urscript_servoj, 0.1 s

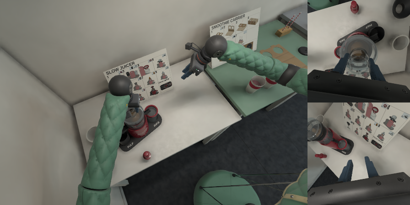R joints 48 32 -44 113 -124 89 19, 778 -62 330, 33 38 -86, 64 -76 -10, 34. L joints 63 46 -61 101 -107 101 10, 800 268 291, 0 0 -100, 61 79 0, 53. Torso joints 798. Base. Camera 454 346 972, 40 -25 -88, -61 -79 -5
servoj([0.8310, 0.5517, -0.7614, 1.9668, -2.1566, 1.5560, 0.3306]) # right
rq_move(176) # right
servoj([1.0983, 0.8057, -1.0726, 1.7570, -1.8756, 1.7575, 0.1771]) # left
rq_move(132) # left
set_torso([0.798])
set_base([0.000, 0.000, 0.0000])

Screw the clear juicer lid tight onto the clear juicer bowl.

servoj([1.0923, 0.8024, -1.0927, 1.7723, -1.9240, 1.7467, 0.1924]) # left
rq_move(155) # left
set_base([0.000, 0.000, -0.0005])
